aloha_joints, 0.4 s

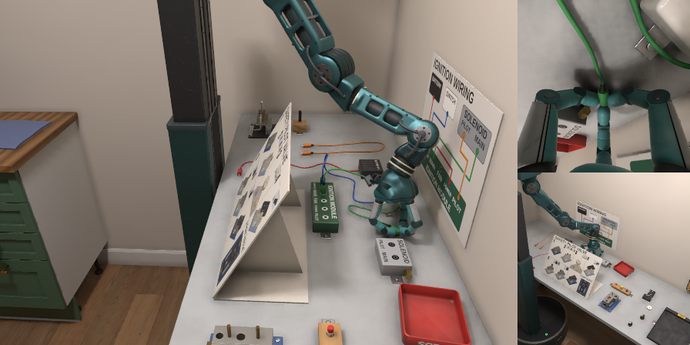R joints 33 31 42 -29 -93 -27, 422 -308 857, 16 -26 -95, 99 7 15, 10, tips 0 -15 136, 13 8 136, -9 5 133. Torso joints 837. Base. Camera 167 -1118 1490, -8 86 -50, 100 8 -3
[0.578, 0.545, 0.730, -0.501, -1.617, -0.464, 0.07, 0.000, -0.015, 0.136, 0.013, 0.008, 0.136, -0.009, 0.005, 0.133, 0.837, 0.000, 0.000, 0.000]

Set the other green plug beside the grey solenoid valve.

[0.579, 0.557, 0.691, -0.499, -1.591, -0.454, 0.00, 0.000, -0.013, 0.135, 0.007, 0.004, 0.131, -0.009, 0.006, 0.134, 0.837, 0.000, 0.000, 0.000]
